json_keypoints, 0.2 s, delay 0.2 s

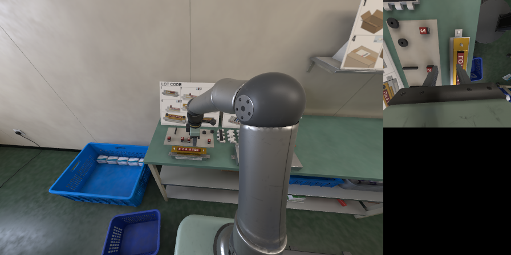R 472 184 101, 0 0 -100, -100 -7 0, 46. Camera 13 158 651, 71 7 -70, 9 -100 0
{"arm": {"points": [471.2, 183.4, 220.9, 504.3, 186.2, 101.1, 438.8, 181.3, 100.8]}}

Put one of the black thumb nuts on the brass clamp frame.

{"arm": {"points": [548.5, 130.1, 218.7, 580.6, 137.4, 98.7, 516.8, 121.9, 98.7]}}
